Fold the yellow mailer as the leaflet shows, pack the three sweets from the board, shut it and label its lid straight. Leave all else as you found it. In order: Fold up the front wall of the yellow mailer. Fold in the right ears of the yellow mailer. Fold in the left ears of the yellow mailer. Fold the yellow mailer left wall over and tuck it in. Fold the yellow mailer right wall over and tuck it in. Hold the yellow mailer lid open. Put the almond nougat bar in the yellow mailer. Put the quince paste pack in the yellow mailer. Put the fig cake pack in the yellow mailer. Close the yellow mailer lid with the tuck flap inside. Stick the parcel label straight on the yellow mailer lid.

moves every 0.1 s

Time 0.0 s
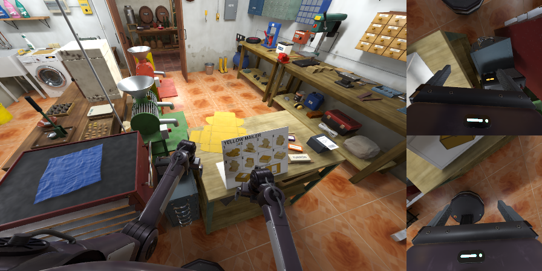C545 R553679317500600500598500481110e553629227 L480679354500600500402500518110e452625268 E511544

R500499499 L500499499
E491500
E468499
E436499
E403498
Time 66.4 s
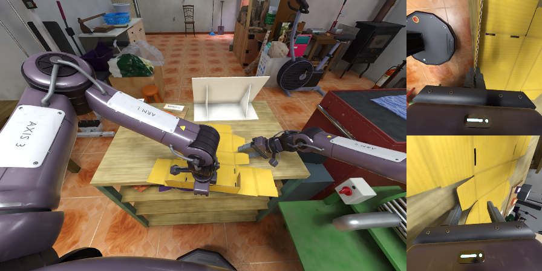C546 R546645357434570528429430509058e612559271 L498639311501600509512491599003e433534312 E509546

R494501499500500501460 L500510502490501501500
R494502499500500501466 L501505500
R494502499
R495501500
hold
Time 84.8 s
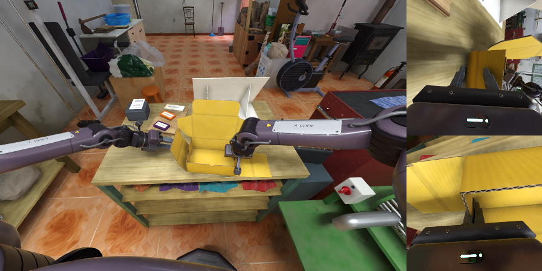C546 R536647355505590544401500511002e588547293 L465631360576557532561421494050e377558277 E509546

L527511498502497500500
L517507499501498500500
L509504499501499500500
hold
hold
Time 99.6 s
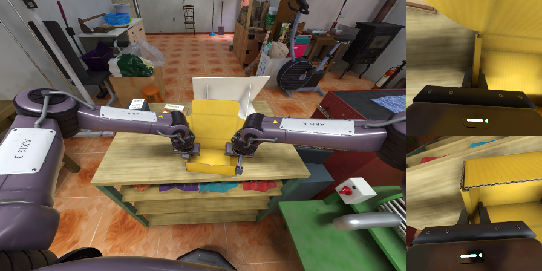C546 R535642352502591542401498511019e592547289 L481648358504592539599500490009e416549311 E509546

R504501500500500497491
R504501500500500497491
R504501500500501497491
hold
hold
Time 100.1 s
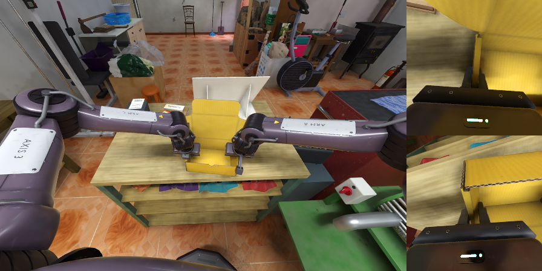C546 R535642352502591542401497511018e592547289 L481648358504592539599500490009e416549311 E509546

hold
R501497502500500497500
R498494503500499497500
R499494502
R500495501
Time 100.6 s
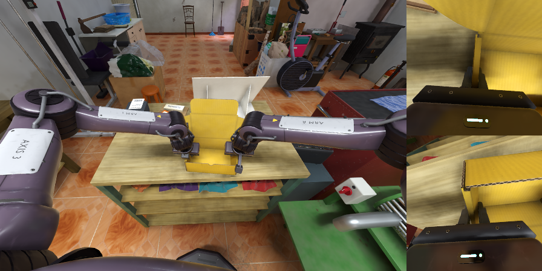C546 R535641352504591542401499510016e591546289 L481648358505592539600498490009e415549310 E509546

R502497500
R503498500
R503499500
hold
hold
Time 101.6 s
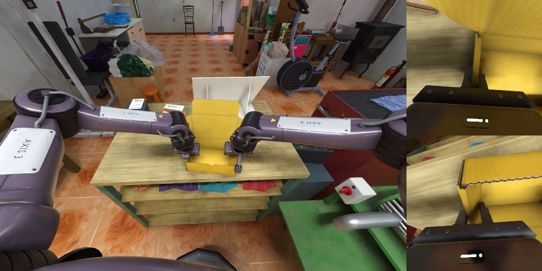C546 R534642352504591541401500510030e589547290 L481648358504592539600500490009e416549310 E509546

R498506500
R499508499
R500510499
R500510499e496502502
R500507499
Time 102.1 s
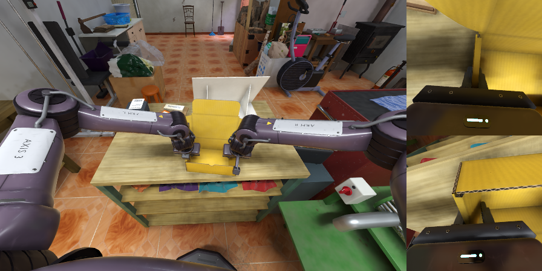C546 R534646352504591541401500510030e588549291 L481648358504592539599500490009e416549310 E509546

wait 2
R500501499500500500490
R500501499500500500490
R501500499500500500490
R501500500
R498500500500500500490
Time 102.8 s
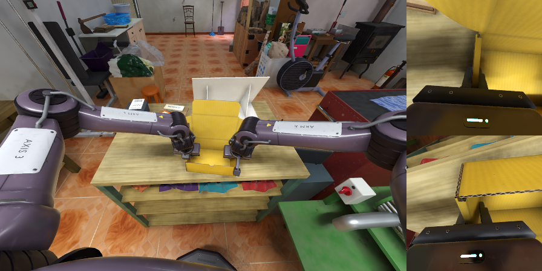C546 R534647352504591541401500510023e588549291 L481649358504592539599500490009e416550311 E509546

R498500500500500500490
R498500500500500500490
R498500500500500500490
R497500499500500500490
R497499499500500500491
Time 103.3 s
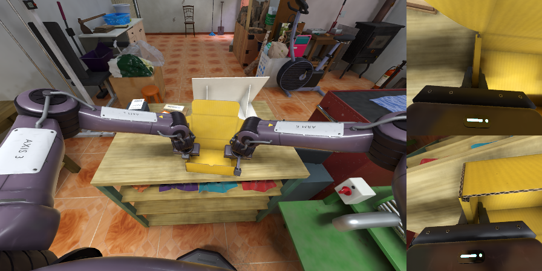C546 R535647352503591541401499511016e589549290 L481649358503592539600501490009e415550311 E509546

R498499499500499501492
R500498499500499501493
R501497499500499502494
R502496499500500502495
R504494499500500503495
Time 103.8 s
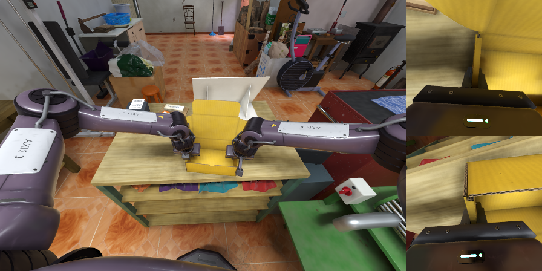C546 R536647352503591541401498511009e591549289 L482649357504592539599500490009e416549310 E509546

R504494500500499503495
R502495500500499502500
R499496500500499501500
R496497500499499500500
R496498500 L497508499
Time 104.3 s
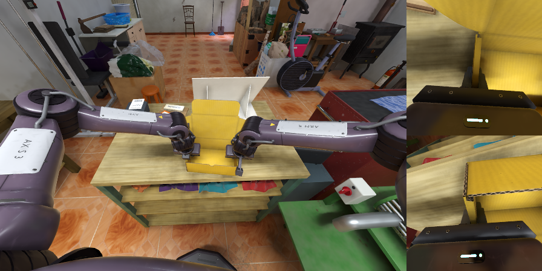C546 R536646352505591541401501510009e589548290 L482649357505592539599499490009e415550310 E509546

hold
hold
R498492500 L500497499
R499487500 L501489500
R500488500 L501489500
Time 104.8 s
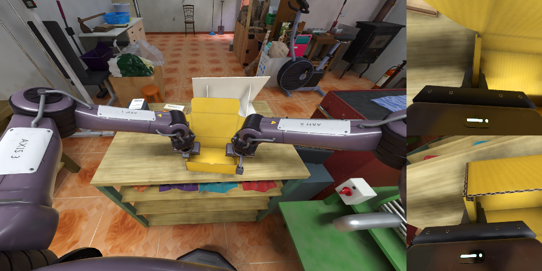C546 R536644352505591542400501510009e590547289 L482646357505592540600499490009e415548309 E509546

hold
L501499498
R499499498
hold
B499505499
B497514498
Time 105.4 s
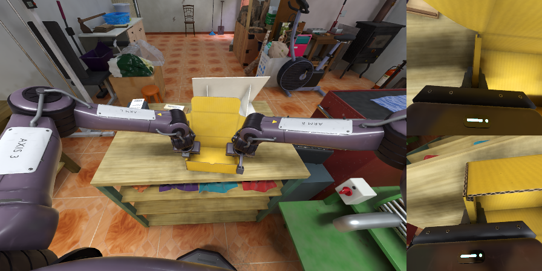C546 R536643352505591542400501510009e590547289 L482645357504592540600500490009e414548309 E509546

B495524496
B493532495
B492540493
B490548492
B489554491
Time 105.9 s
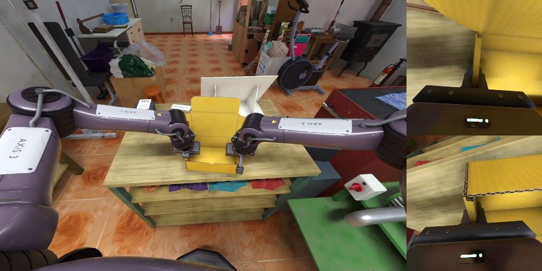C546 R536643352505591542400501510009e590547289 L481645357504591540600500490009e414548309 E509546

B488558491
B488561490
B487563489
B487563489
B487562490
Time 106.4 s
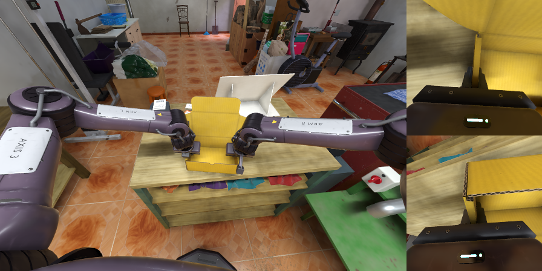C546 R537643352505591542400501510009e591547289 L482645357504592540600499490009e415548309 E509546

B488559490
B489554491
B490549492
B491543493
B493535494
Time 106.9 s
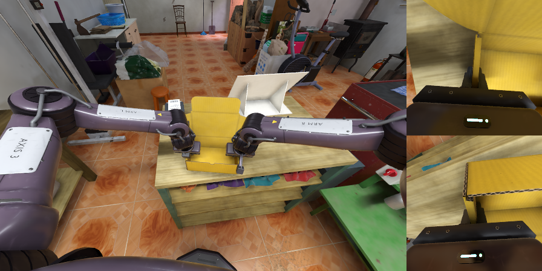C546 R537643352505591542400501510009e591547289 L482645357505592540600499490009e416548309 E509546

B495526495
B496517497
B498508499
B499504497
B499508491
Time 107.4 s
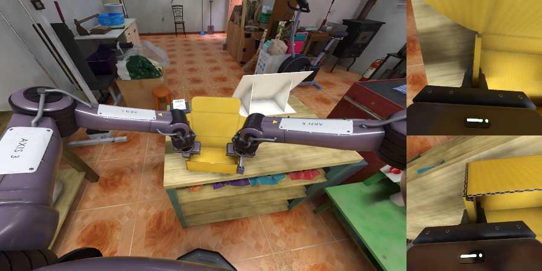C546 R537643352505591542400501510009e591547289 L482645357504592540600499490009e416548310 E509546

B498516484
B497524477
B497532471
B496539465
B495544458
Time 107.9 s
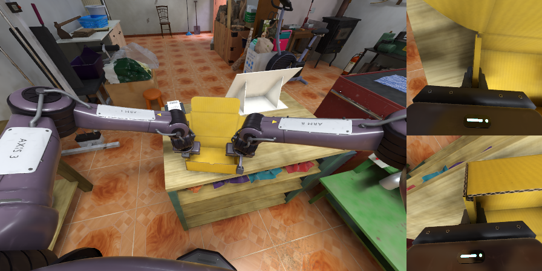C546 R536643352505591542400501510009e590547289 L481645357504591540600500490009e414548309 E509546

L500500500 B495548453
B495553448
B495557445
B495561442
B495564440
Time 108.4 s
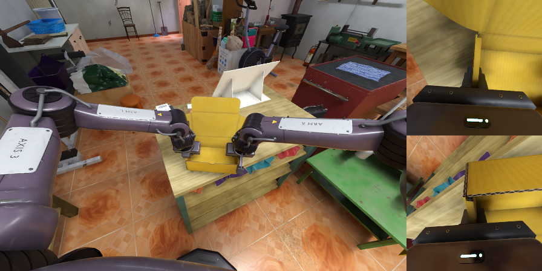C546 R536643352505591542400501510009e590547289 L482645357504591540600500490009e415548310 E509546

B495565437
B495566436
B494566437
B494565438
B495563439
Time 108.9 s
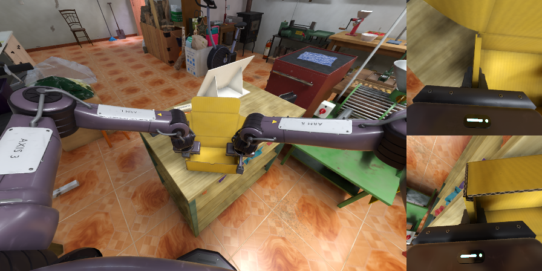C546 R537643352505591542400501510009e591547289 L482645357504592540600499490009e415548310 E509546

B495561442
B495557445
B495553449
B496548453
B496543459
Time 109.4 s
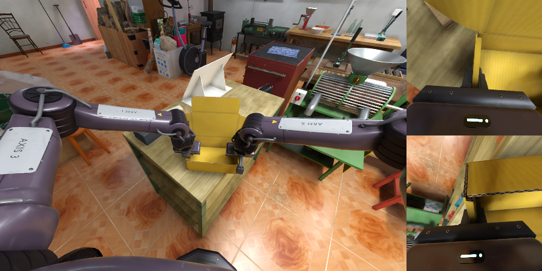C546 R537643352505591542400501510009e591547289 L482645357504592540600499490009e416548310 E509546

B496537465
B496530471
B497523477
B498516484
B499509491
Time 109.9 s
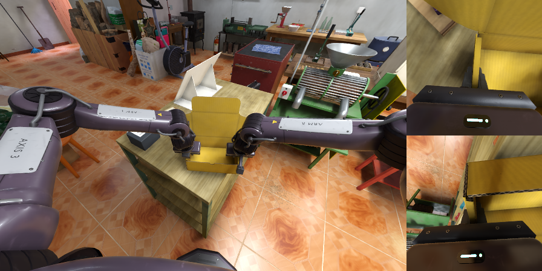C546 R537643352505591542400501510009e591547289 L482645357504592540600499490009e416548310 E509546

B500505496
B501508493
B503517484
B504529473
B506539465
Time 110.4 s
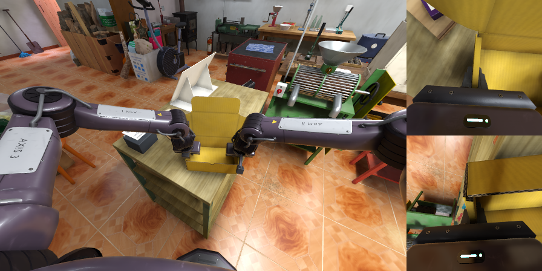C546 R536643352505591542400501510009e589547289 L481645357504591540600500490009e413548310 E509546

B508546458
B510552453
B510556448
B511559445
B512561443
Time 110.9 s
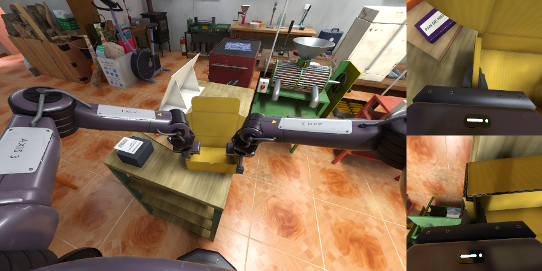C546 R536643352505591542400501510009e590547289 L482645357504592540600500490009e415548310 E509546

B512561444
B511559446
B510555449
B509549454
B508543460
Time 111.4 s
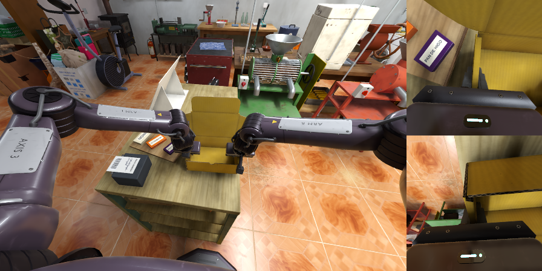C546 R537643352505591542400501510009e591547289 L482645357505592540600499490009e416548309 E509546

B506535467
B504526476
B502516485
hold
hold
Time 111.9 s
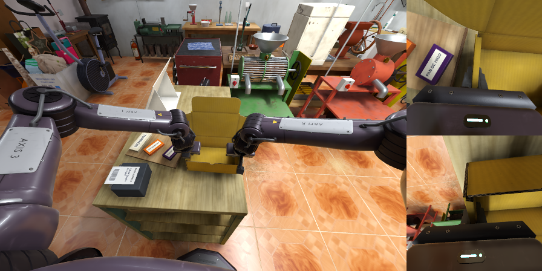C546 R537643352505591542400501510009e592547288 L482645357505592540600499490009e416548309 E509546

hold
hold
hold
hold
R497502500500500500507 L497502500500500500507
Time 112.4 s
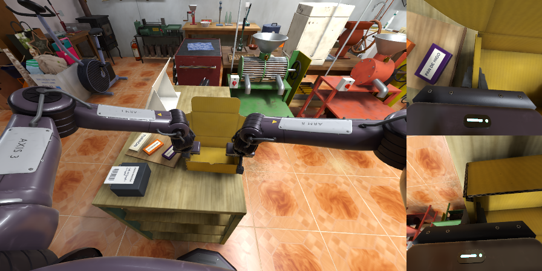C546 R537643352505591542400501510009e591547289 L482645357504592540600499490009e415548309 E509546

R495504501 L495504501
R495506501 L495506501
R496507501 L496506501
R498509500 L498507500
R500510499 L500508499501500500507
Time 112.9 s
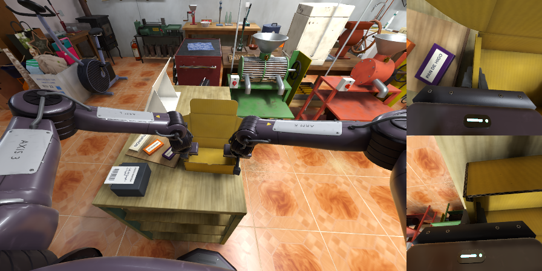C546 R534647353505591541400501510009e588549290 L480648358504592539600499490010e414550309 E509546

R501512498500500500507 L501510499
R501516498501500499500 L501513499
R501519498501500499507 L500515499
R500520498 L500517499
R501519498
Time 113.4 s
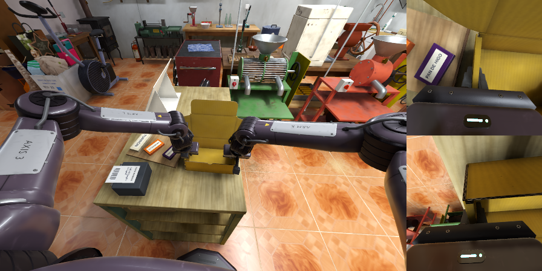C546 R534649355504592540400501510010e587551293 L480649361504592538600500491010e415551312 E509546

hold
hold
hold
R501518499503500499516 L500517498502500499516
hold
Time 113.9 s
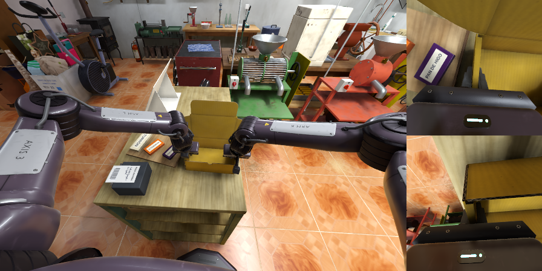C546 R535649356504592540400501510010e587551294 L480649361504592538600500491010e416551312 E509546

hold
hold
L500515499504500500500
hold
R501513500 L499512500
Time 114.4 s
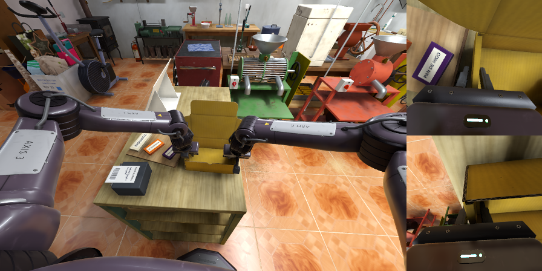C546 R534649355504593538400500510026e587551293 L480650360505593536600498490026e415551312 E509546

R501495501 L499494499506498500500
R501473501 L499471498506496500500
R501453502506500499500 L500451498506495499500e491477494
R501446498504500501500 L498445493503495499540e494473494
R504456496500503504500 L495456494501492498540
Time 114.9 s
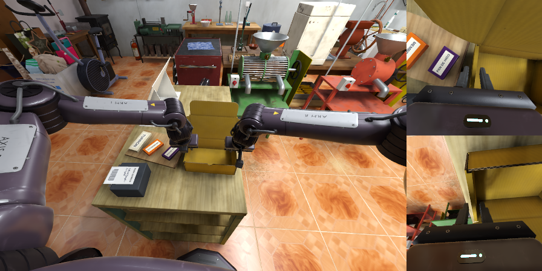C546 R534633353504591541400500509026e591542288 L479633356504592539600498497026e411542307 E509546

R506470496497507507500e509486492 L492472498500488497540
R508481498495510510500e512493491 L488487501500485496540
R509486498494511512500 L485497502499483496540
R509487496494511513500 L483501501499482496540
R509486495495511513500 L484500500499482496500
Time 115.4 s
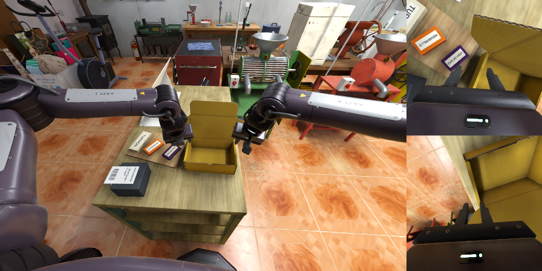C546 R538621352492594533405483527026e599539282 L472625357499592539596490525067e407540304 E509546

R509486494494512513500 L483500499499482496500
R509486495494512513500 L483500500499482495500
R510487496494511512500 L483500501499482495500
R510487496494511512500 L483500501499482496500e496497497
R509487496494511513500 L484500500499482496500e498491497
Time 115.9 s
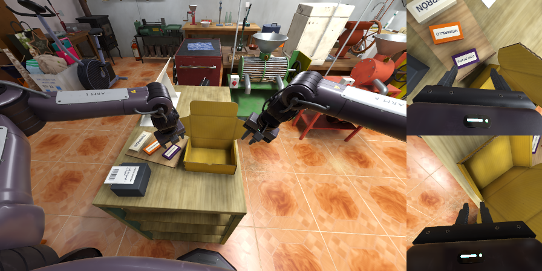C546 R544613350476594526420466550026e608541275 L463625358494593536581484556078e403541302 E509546

R508487495493512513500 L484499501500482495500e497495497
R507487497493512513500 L484500501500482495500
R505488499493511512518 L483501502499482496500
R504489501492511511500 L484501503499482496500
R503489503492511511500 L484501503499482495500
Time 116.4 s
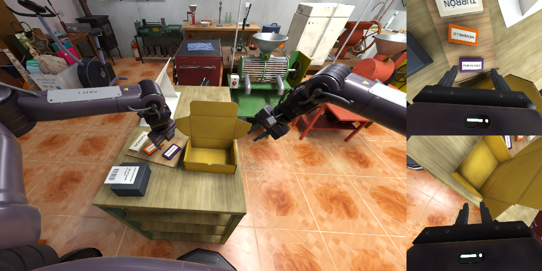C546 R547607350460589521443458571029e612544270 L454626360491594532555478580078e400541301 E509546

R501489504491511511500 L484502503499482495500
R499489506490510510500 L484501504499483496500
R497490508490510510500 L485502505499483496500
R496491509489510510500 L485503505499482495500
R494491511489510509500 L485503505499482495500
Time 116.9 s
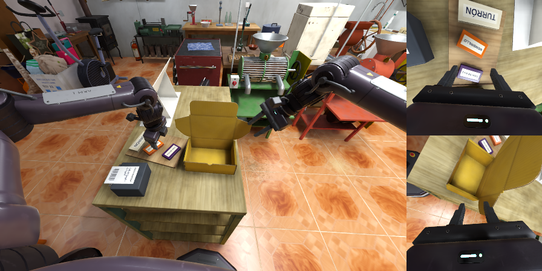C546 R547601354446583514467464587044e610545273 L446627362489596526523477594078e397543299 E509546

R493491512488510509500 L485502506499482495500
R493492512488510509500 L485502506499482496500e501501501
R493492513488510509500 L485502506499482496500e501501501
R493492513488510509500e480495516 L485502506500482495500e501503502
R493491513488510509500e479494516 L485503506500482495500
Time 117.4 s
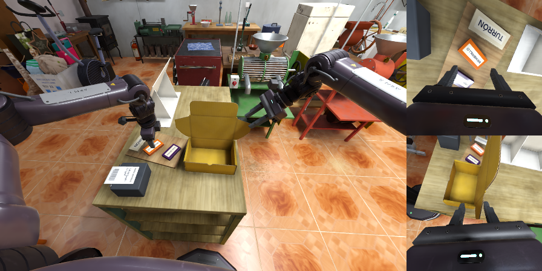C546 R543597362434575506490483598044e601544281 L437629366490597521487478597078e396545298 E509546

R493490512489510509500e478495514 L486502506499482496500
R492492512488510509500e478497515 L486502506499483496500
R491497511490509508500e478502513 L486503506499483495500
R486502509492507507500e480507512 L485503506499482495500
R478512505495504504500 L485502506499482496500e504499503
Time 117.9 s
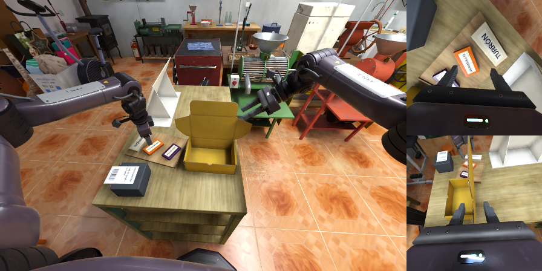C546 R537594369424565504508503600044e592544288 L429630370492598516453482587078e396546298 E509546

R472522501498501501460 L486502505499482496500e506496504
R472523499500500500460 L486501506500482495500
R477519498501500500460 L486502506500482495500
R486510498 L486502506499482496500
R496503498500501500463 L486503505499483496500
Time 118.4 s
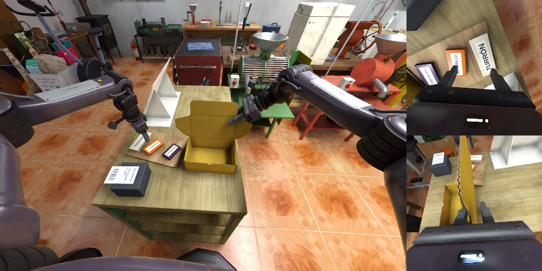C546 R525604370424564504509504600023e589551290 L421632374496599512425489566078e397547298 E509546

R501500498 L486502506499482495500
L486502505499482495500
L487502506499482496500
L487502506499483496500
L489502504500486497500
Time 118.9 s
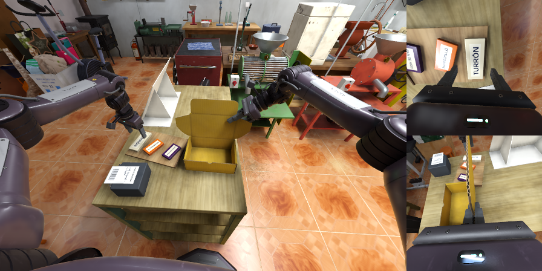C546 R525604370424565504509505599003e589552290 L413634378501600509407498537078e398550300 E509546

L493500502500491498500
L497499500500495499500
hold
hold
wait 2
L501499498
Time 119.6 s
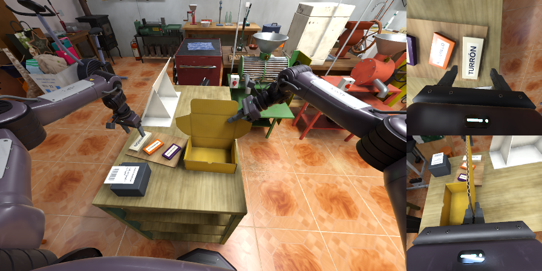C546 R525604370424565504509505599003e589552290 L411634379503600510404500528078e399550300 E509546

L502498497
hold
L502498497
hold
hold
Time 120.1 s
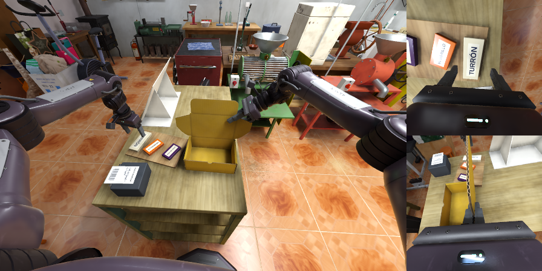C546 R525604370424565504509505599003e589552290 L411634379502599510404500528078e398550300 E509546

L504516499500501500497
L507531499
R501500498 L506534499500501500500
L503526499e509511505
L501514498e507506504
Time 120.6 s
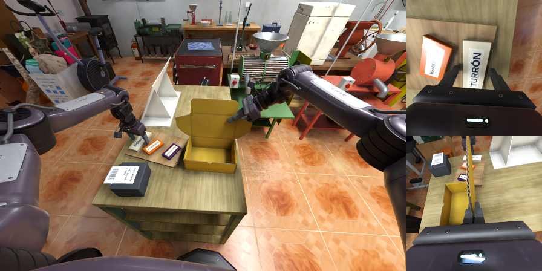C546 R525604370424565504510505599003e589551290 L413648379503600509404500530075e400555301 E509546

L501502498501500500497e504501503
hold
L501499498500500500497
hold
L501499499500500500497
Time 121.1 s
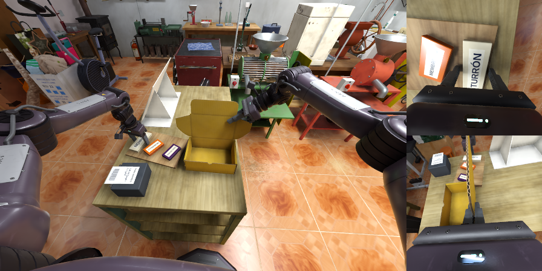C546 R525605370424564504509505599003e589552290 L413649379503599510404500530066e401556302 E509546

hold
L501499498500500500497
hold
L500499498500500500497
hold
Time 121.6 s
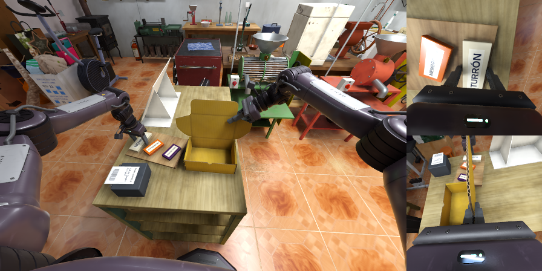C546 R525605370424565504509505599003e589552290 L413649379503599510404500530060e401557302 E509546

L501499498500500500497
hold
L501498498500500500497
hold
L501499499501500500497
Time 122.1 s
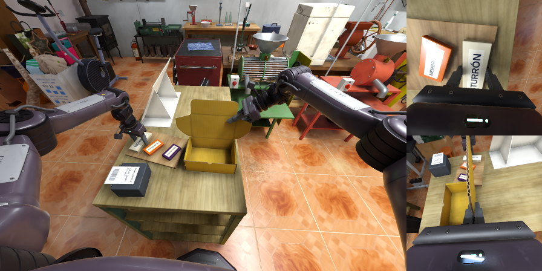C546 R525605370424565504509505599003e589552290 L413649379503599510404500530053e400557301 E509546

L501499499
L501499499500500500497
hold
hold
L501491498500500501497
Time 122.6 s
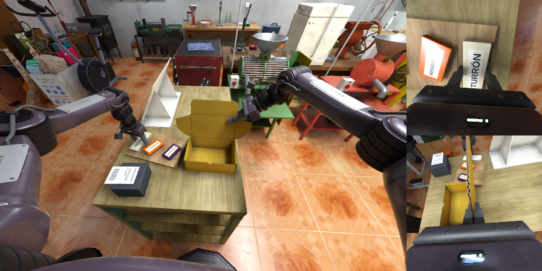C546 R525605370424565504510505599003e589552290 L413649379503599510404500530051e400557301 E509546

L502483498
L506475495501502500500
L513471488500506500500
L524472479500511500500
L534475472500515500500e490486491
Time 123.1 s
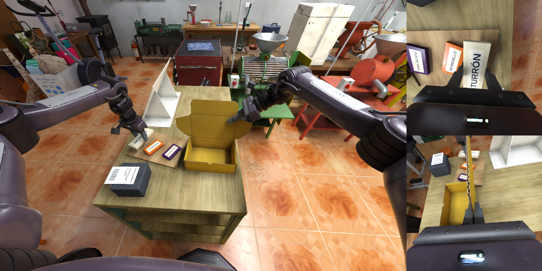C546 R525605370424565504509505599003e589552290 L421636372504599510409500541050e396551298 E509546

L538477468500516500500e493481492
L539478468500516500500e496481494
L539480469499517500500e501482498
L540482472499517500500e506482502
L542487478500518500500e512485507
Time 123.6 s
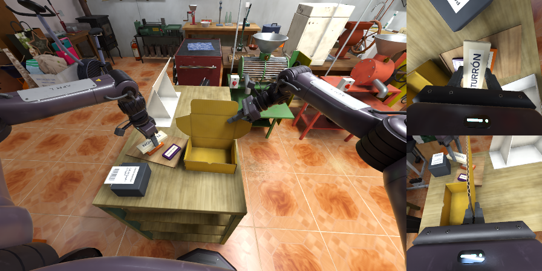C546 R525605370424565504509505599003e589552290 L442625357507599508426499568050e393541294 E509546

L543492485500518499500e517490512
L544496490499518500500
L546498492499519500500
L546499493500519500500
L545499494500518499500
